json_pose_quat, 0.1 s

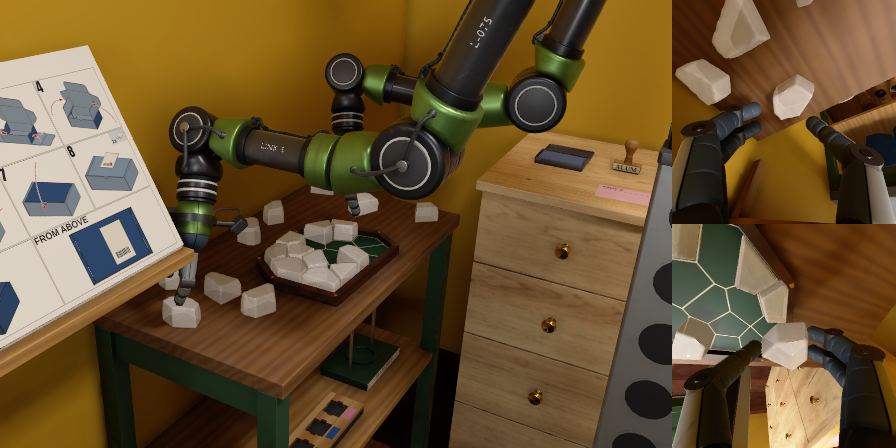R 469 -105 94, -8 -23 -97, 35 -92 19, 48, tips 0 -33 145, 12 32 147, -12 32 147. L 568 306 70, 26 4 -97, -70 70 -16, 49, tips 0 33 146, 12 -33 146, -12 -32 146. Base. Camera -119 1072 641, 43 -80 -42, -87 -49 4
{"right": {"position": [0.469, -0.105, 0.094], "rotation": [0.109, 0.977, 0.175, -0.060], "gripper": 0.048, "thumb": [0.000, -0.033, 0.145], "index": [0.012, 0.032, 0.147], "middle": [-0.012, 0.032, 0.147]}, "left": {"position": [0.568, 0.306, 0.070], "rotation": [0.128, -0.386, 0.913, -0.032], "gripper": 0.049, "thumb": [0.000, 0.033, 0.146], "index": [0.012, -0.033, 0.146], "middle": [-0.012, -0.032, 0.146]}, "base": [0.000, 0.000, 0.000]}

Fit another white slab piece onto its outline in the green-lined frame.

{"right": {"position": [0.448, -0.096, 0.078], "rotation": [0.070, 0.989, 0.082, -0.106], "gripper": 0.033, "thumb": [0.000, -0.022, 0.143], "index": [0.012, 0.025, 0.146], "middle": [-0.012, 0.024, 0.146]}, "left": {"middle": [-0.012, -0.033, 0.146]}}
